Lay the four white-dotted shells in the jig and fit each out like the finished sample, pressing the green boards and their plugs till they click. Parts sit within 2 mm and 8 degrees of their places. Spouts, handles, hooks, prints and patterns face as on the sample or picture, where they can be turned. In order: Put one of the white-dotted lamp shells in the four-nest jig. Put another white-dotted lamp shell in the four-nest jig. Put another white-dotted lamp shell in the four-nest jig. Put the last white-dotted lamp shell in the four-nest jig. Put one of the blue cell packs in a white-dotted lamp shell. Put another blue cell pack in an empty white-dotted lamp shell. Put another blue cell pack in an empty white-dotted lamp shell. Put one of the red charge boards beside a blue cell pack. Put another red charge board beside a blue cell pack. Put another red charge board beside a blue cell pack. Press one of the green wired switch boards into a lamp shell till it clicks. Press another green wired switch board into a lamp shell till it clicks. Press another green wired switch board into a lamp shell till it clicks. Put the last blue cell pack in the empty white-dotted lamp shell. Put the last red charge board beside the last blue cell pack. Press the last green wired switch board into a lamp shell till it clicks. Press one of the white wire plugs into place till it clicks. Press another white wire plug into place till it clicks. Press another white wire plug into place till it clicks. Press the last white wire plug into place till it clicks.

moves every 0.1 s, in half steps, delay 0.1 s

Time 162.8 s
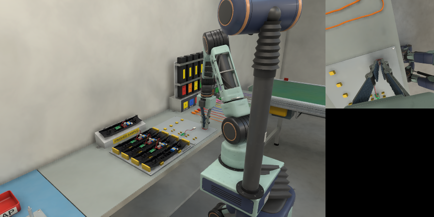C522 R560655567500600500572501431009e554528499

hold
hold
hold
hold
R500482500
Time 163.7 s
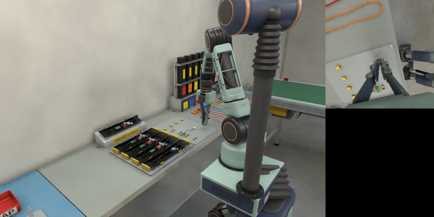C522 R557643564499600501572501431008e556523490

R443472429498500499500
R433492417498498499500
R431498413
R433500414
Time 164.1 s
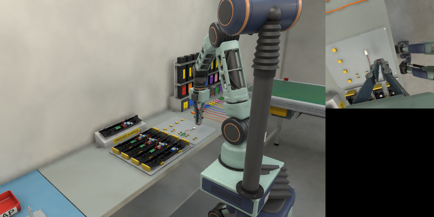C522 R544639547500600501572501431008e558518476

R430500415
R430500415
R431500413497498501500
R433500414
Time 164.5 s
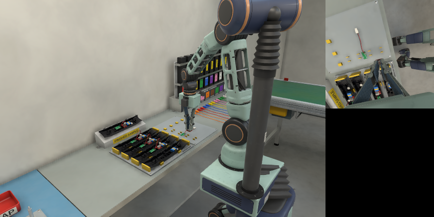C522 R529639528500600501573501431008e562516466

R432500416
R430500415499498502500
R430502415
R435510418
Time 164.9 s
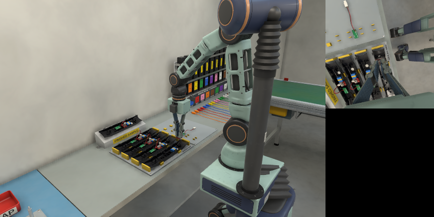C522 R514640510500600501574501432008e564515461

R441518428
R461530454
R483538477
R497530494
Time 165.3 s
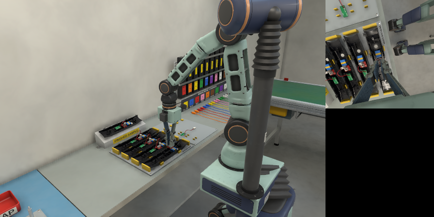C522 R505646499500600501574501432008e558515462

R500514500
R499504502
hold
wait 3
R500510500
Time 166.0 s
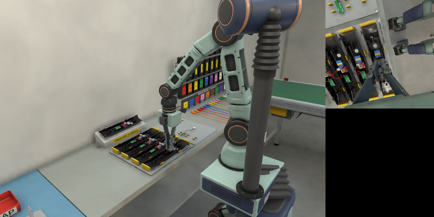C522 R505647499499600500574501432008e557516462

R500516500
R500516500
R500510500
R500506500
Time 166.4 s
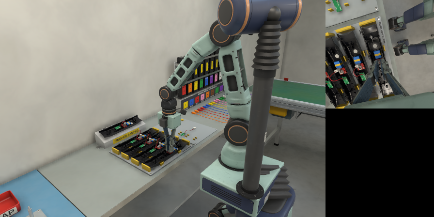C522 R505650499499600500574501432008e555516464

hold
hold
R500500500500500500510
R500500500500500500505
hold
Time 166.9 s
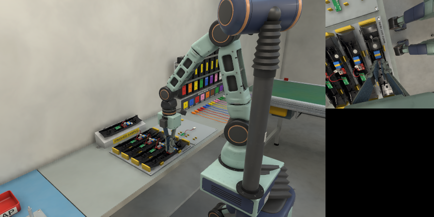C522 R505650499499600500574501432013e555516464

hold
R500502500
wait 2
R500484500
R501464503
R508444515503500499500
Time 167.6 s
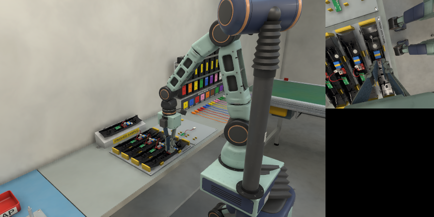C522 R505648499499600500574501432013e558516462

R515438535505500496503
R526454562506500492500
R534478581510500490496
R541494592511500488500
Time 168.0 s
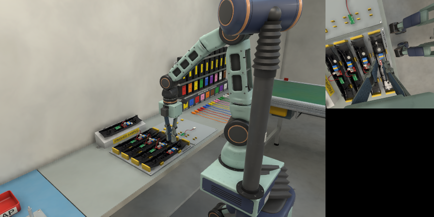C522 R509637508503600504574501432016e562515461

R543498593511500488500
R542500595513500489500
R542502595512500490500
R540504594512500490500
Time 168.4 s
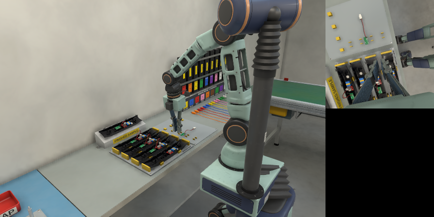C522 R518637529511599512574500433011e557516467

R540508591513500489500
R533522574512500490500
R524538556508500493500
R513546532
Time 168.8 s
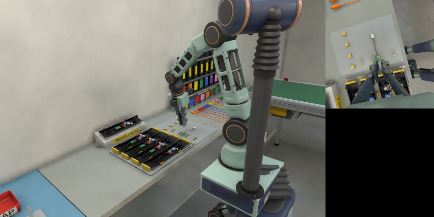C522 R526640546518597519574500432011e549520475

R502542510
R500530500
R501516498
hold
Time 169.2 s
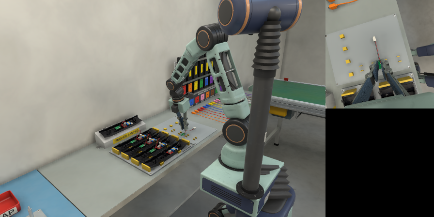C522 R527648549519596520574500432011e546522478

hold
hold
hold
hold
R500514500
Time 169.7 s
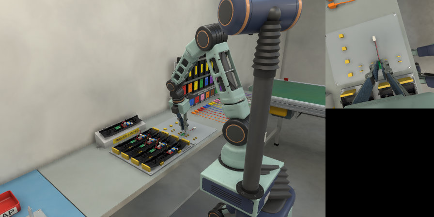C522 R527648549518596521574500432011e546521478

R500526500
R500528500
R500520500
hold
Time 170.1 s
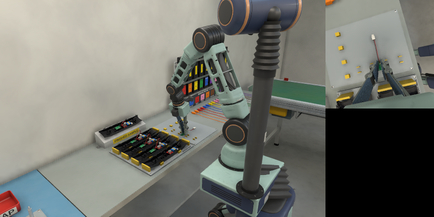C522 R527653549519596521574500432011e543523480

R500502500
hold
hold
R500500500501500498489
hold
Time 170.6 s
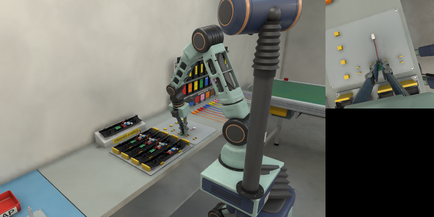C522 R527654549519596521574500432011e542523480

R498502499500500500500
hold
R500500500
hold
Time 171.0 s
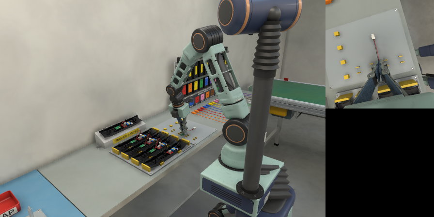C522 R527654549519596521574500432000e542523480

hold
hold
R500480500
R500458500
R500434500
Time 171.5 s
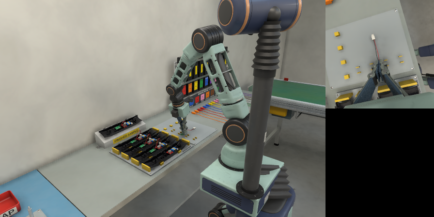C522 R527651549519596521574500432000e545522478

R498420499
R497412494
R495414484
R489434453503498499500
